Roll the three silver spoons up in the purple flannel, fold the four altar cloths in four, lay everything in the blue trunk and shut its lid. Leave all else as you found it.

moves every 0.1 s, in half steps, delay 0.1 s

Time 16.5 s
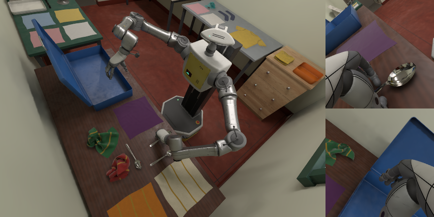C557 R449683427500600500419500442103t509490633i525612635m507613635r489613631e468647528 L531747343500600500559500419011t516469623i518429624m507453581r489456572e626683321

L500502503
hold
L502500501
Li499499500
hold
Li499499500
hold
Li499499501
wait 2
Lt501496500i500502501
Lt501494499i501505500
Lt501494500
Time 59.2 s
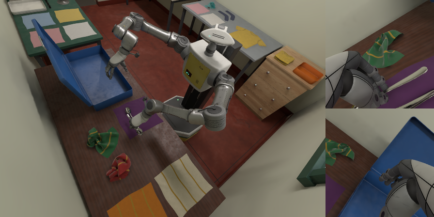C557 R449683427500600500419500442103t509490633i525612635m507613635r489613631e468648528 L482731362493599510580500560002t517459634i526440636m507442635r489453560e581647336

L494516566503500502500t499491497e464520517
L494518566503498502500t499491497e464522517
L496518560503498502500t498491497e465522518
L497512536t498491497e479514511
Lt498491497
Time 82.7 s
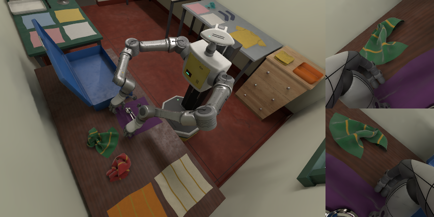C557 R449741392502600502419503442039t514523634i525579635m506579635r489579632e466677493 L477741350502600501581498558039t514477634i526422635m507421636r489456571e576653338

R502502501 L502502501
R502506501 L502504501
R502508501 L503508502
R502508501 L504508501
R502508501 L503508500
R502506501 L502506501
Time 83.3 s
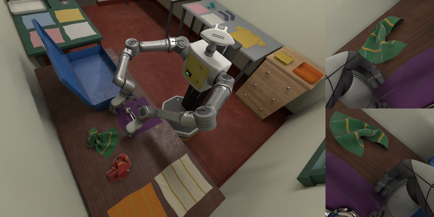C557 R449743392502600502419503442039t514523634i525579635m506579635r489579632e466678493 L477743350502600501581498558039t514477634i526422635m507421636r489456571e575655338

R502504501 L502504501
hold
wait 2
R502500501 L502500501
R502502501 L502502501
L502506501
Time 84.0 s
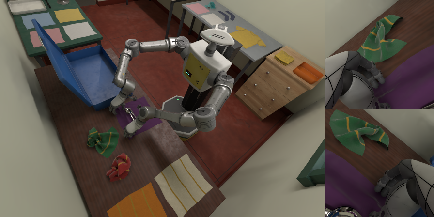C557 R449744392502600502419503442039t514523634i525579635m506579635r489579632e466678493 L477744350502600501581498558039t514477634i526422635m507422635r489456571e575655338

R502504501 L502508501
R502504501500500500500i499500500 L503510502i500499500
R502506501
hold
hold
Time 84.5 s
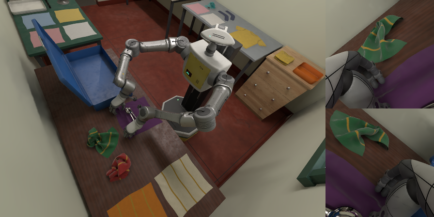C557 R449744392502600501419502442039t514523634i524579635m506578635r489579632e466679493 L477745350501600501581499558039t514477634i525422635m507422635r489456571e575656338

Li500499501m501499501
hold
L502508501
Ri500500501
R502506501m500501501 Li500498501
Ri501500500 Lm500498501
Ri501500500 Li501497500
Li501497500
Lm500498500
L504508501m499497500
R503506502 L506508502
R505506504t500503500i500499500m500499500r500497500 L506508502t500499500i500499500m500499500
Rt501509498i499495499m500497499r500494500 L505508504t501492499i500504500m500504500r500500499
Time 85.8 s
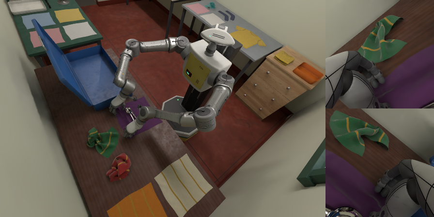C557 R449744392501600501419502442039t514523634i525579636m506579635r489579632e466678493 L477745350501600501581499558040t514477634i526421635m506420635r489456571e575656338

R506506505t501518496i499489498m500494499 L506508505t500498500i500501500m500501500r500501500
R506506505t502526492i499484496m500492498r500496500 Lt500498500i500505500m500503500
R506506505t502527491i499483496m500491498r500497500 L509508505t500499500i500505500m500504500r500500501
R506504505t501516494m500493498r500496500 L509508505
Rt499505499i499495499m500495500r500495500 Lt501497500i500505500m500504500
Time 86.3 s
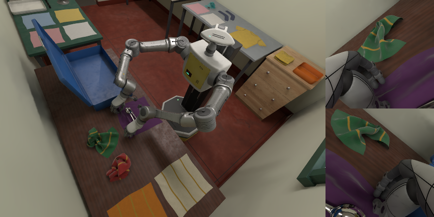C557 R450745392502600501419502442000t519551627i524562632m506568632r489572632e466679493 L478745351501600501581499558031t515473634i526424635m507425635r489457571e576656338

R505502504t498499501i500497500m500498501r500495500 L508508503i500502500m500501500
R505504504t498497502i500498500r500495500 L508508503t501488498i499506499m500505499r500500497
R505504504t498494503i500501501m500500501r500496500 L508508503t500499500i500502500m500502500r500500499
R505504504t498494503i500501501m500501501r500497500 L508508503t500499501i500504501m500504501
R506504505t498493503i500502502m500501502 L508506503
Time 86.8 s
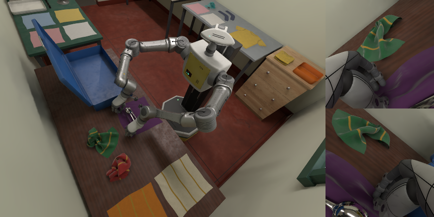C557 R451745393502600501419502442000t518546630i524561633m506565633r489564632e466679494 L479745352501600501581499558020t516466633i525429635m507430635r489456570e576656337

R506506505t499500501i500500501m500500501r500498500 L508508503t500498500i500504500m500504500r500500501
R506508505t499503499i500498500m500499500 L508510503t501489497i499506498m500505498r500500499
R506508505t500511496i500494498m500496499r500498500 L508508503t502480494i499510497m500509496r500500497
R506506505t500510496 L508508503t503473489i498513495m499512494
R506506505t501517493i499491497m500495499 L508506503t502476489i498512496m499512495r500500497
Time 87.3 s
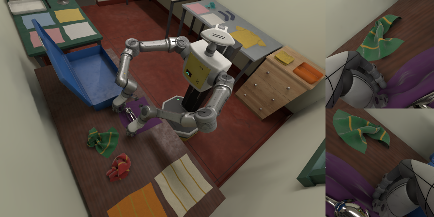C557 R452745394502600501419502442000t518546631i524560633m506563633r489562632e466678494 L479745352501600501581498558000t518453631i525438633m507439633r489456569e577656337

R506506505t502521490i498488495m500494498 L508504503t501480490i498511496r500500497
R506506505t502521489i498486494r500499500 L508506503t501480490i498512496m500507497r500500497
Rt501518491i498486495m500496499r500498500 Lt502479490i498513496m500508497r500500497
Rt501517491 L504508501t502479489i498514495r500499497
Rt501517491i497484494m500497499r499498500 Lt502478489i498515495m500509496r500499497
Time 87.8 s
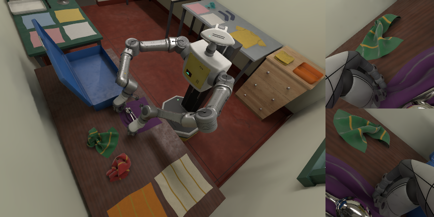C557 R452745394502600501419502442000t519553629i525560634m506557632r489560632e466678495 L480745353501600501581498558000t519451630i525438634m506443632r489456564e577656337

Rt501518491i497483493m500496499r499498500 Lt502477489m500509496
R503506500t501518491 Lt502477489r500499498
Rt501519491r500498500 L503510502t502477488i497515494m499510495
Rt501519490i497482493m499496499 Lt502476488i497516494r500499499
Rt501520490 Lt502476488r500499499
Rt502520489m500496498r500499500 Lt502476488m500510495
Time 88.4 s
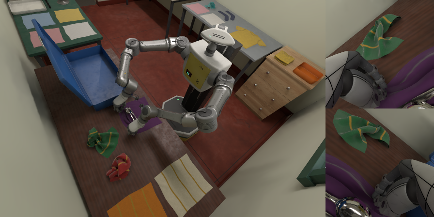C557 R452745394502600501419502442000t519553630i524560635m506554632r488556632e466678495 L480745353501600501581499558000t519451631i525438634m506444632r489454560e577656337

Rt502521489i497481492m500496498r500499500 Lt502476487
Rt502521489r500498500 Lt502475487i497517494
Rt502521489 Lt502475487m499511495
Rt502521489 Lt502475487
Rt502521489i495481492m500497499 Lt503474487i497517493m499511494
Rt502521489 Lt503474486
R502504501t502521488i497480491 L503506502t503473486
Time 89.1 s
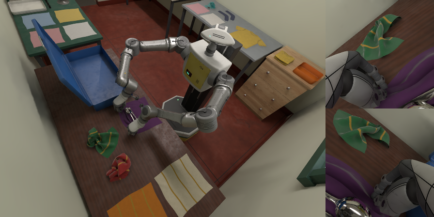C557 R453744394502600501419502442000t519553630i522561636m506552632r488554632e466678495 L480745353501600501581499558000t518452632i526439635m506445633r489454560e577656337

R500500503t502522488i501478491r500499500 L503502502t503473486m500511494
R500496503t502522488i500478490 L503498502t503473486
R504490501t502522488m500498499 L503494502t503473486
R504486501t502521488 L503488502t503473486
R504486501t502521488i493480491 L503486502t503473486i495517493
